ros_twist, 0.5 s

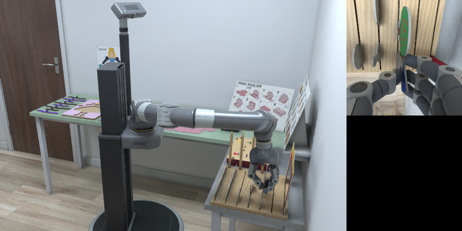R 652 -443 121, 11 -3 -99, 96 -24 12, 0, tips 0 -13 175, 30 7 177, 0 8 178, -30 7 178. Base. Camera 380 -1638 858, -9 93 -35, 100 9 0

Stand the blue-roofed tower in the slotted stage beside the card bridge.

twist: {linear: {x: 0.000, y: 0.010, z: 0.165}, angular: {x: 0.00, y: 0.00, z: 0.00}}
gripper: {position: 0.000}
thumb: {thumb_x: 0.000, thumb_y: 0.000, thumb_z: 0.000}
index: {index_x: 0.000, index_y: 0.000, index_z: 0.000}
middle: {middle_x: 0.000, middle_y: 0.000, middle_z: 0.000}
ring: {ring_x: 0.000, ring_y: 0.000, ring_z: 0.000}
cmd_vel: {linear: {x: 0.000, y: 0.000}, angular: {z: 0.000}}
